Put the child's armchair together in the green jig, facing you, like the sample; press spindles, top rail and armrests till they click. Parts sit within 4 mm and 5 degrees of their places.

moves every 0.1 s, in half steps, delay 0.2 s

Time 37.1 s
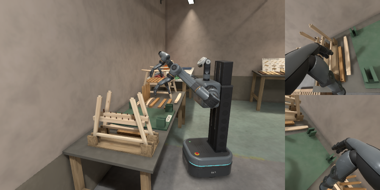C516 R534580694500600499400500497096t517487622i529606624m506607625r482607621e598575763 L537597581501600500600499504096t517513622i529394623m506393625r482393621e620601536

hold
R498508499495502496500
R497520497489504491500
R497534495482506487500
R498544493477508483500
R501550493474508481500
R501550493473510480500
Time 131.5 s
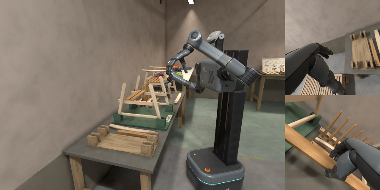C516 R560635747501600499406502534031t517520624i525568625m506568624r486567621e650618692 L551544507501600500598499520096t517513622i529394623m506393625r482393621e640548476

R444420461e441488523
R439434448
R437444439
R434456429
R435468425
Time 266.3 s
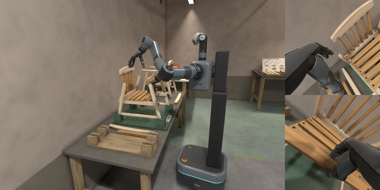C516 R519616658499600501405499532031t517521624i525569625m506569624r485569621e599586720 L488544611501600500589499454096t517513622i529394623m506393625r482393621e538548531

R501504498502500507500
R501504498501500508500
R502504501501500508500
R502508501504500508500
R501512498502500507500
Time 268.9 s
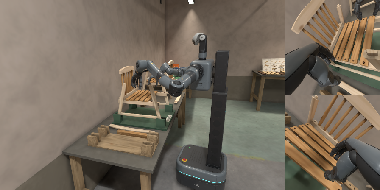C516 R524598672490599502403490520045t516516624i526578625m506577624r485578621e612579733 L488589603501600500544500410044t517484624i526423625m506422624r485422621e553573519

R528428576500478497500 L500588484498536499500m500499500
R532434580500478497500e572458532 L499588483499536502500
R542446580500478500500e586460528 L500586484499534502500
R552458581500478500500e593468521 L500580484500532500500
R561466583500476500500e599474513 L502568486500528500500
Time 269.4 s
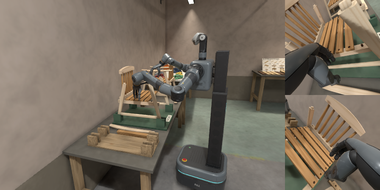C516 R531578692491600499400491500045t516516624i526578625m506577624r485578621e629568743 L488613598501600500512500401043t517483623i526423624m506423624r485422621e556582520

R565472581500476500500e595480505 L501552490500522500500
R563476574500480497500e582482499 L501530496500512500500
R555478562500482497500
R542484549501486498500
R531490537501490498500
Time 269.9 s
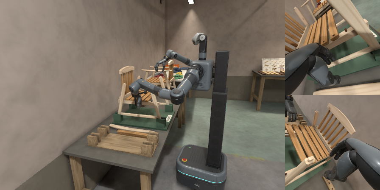C516 R547569714490599496403490479045t516516624i526578625m506577624r485578621e654561745 L488629595501600500490500401044t517483623i526423624m506422624r485422621e555587523

R517494520498494499500
R505498507498498499500
hold
hold
B500500501
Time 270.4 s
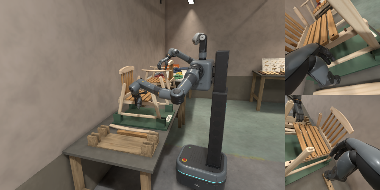C516 R554566722491599494405490471045t516516624i526578625m506577624r485578621e661561744 L488629595501600500490500401044t517483623i526423624m506422624r485422621e555587523

B504500510
B511500527
R496502499 L497502497 B518501545
R490504497 B522501554
L495504496 B524501555
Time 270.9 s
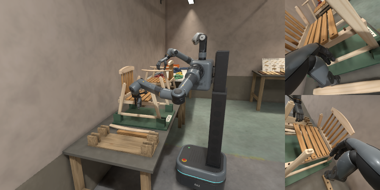C516 R549566719491599494406489467045t516516624i526578625m506577624r485578621e653561746 L488629590501600500494500400044t517483623i526423624m506422624r485422621e557587521

B524501552
B520500544
B514500531
B506500515
R506498502 L503498503
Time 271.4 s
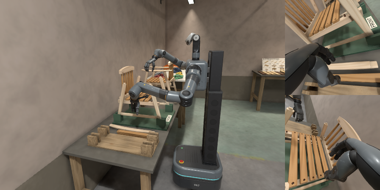C516 R516567701493599493415490448045t516516624i526578625m506577624r485578621e614561750 L484630562501600500515500401044t517483623i526423624m506422624r485422621e568587510

L505496504
hold
hold
hold
hold
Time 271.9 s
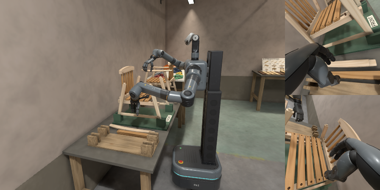C516 R514566700493599492416490446045t516516624i526578625m506577624r485578621e610561750 L485629560501600500517500402044t517483623i526423624m506422624r485422621e568587509

hold
hold
hold
L497520503500508500500
L496542507500516500500
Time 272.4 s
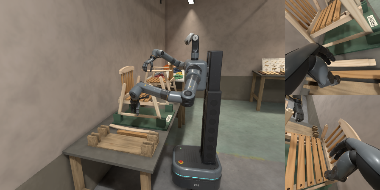C516 R513566699493599492416490446045t516516624i526578625m506577624r485578621e609561750 L485629560501600500518500402044t517483623i526423624m506422624r485422621e569587509

L495562512500522500500
L493576515500526500500
L491588516501530498500
L491592516501534498500
L491594516500534500500
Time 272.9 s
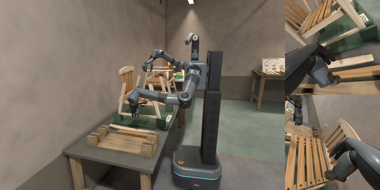C516 R513566699493599492416490446045t516516624i526578625m506577624r485578621e609561750 L484642562501600500502500400044t517483623i526423624m506422624r485422621e565592514

L491586516500532500500
L493572515502526501500
L495556512500520503500
L498532506499512502500
hold
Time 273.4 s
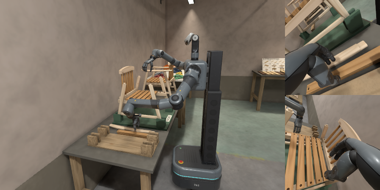C516 R513567699493599492416490446045t516516624i526578625m506577624r485578621e609561750 L482665566503600501473502404044t517483623i526423624m506422624r485422621e554598527

hold
hold
L499516502
L499532504
L500538503
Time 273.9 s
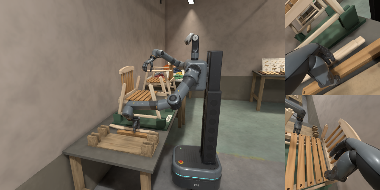C516 R513566699493599492416490446045t516516624i526578625m506577624r485578621e609561750 L481670567502600500468501405044t517483623i526423624m506422624r485422621e552599529

L500534500
L500522500
hold
hold
hold
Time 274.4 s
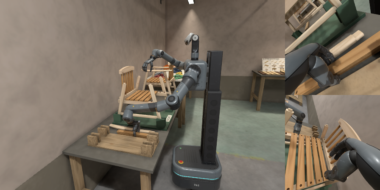C516 R513566699493599492416490446045t516516624i526578625m506577624r485578621e609561750 L481678568502600500468501405044t517483623i526423624m506422624r485422621e550601533

Lt500495500i500504500m500505500r500505500
hold
Li500504500m500505500r500505500
Lt500497500i500504500m500505500r500505500
Lt500497500i500504500m500505500r500505500
Lt500502500i500504500m500505500r500505500
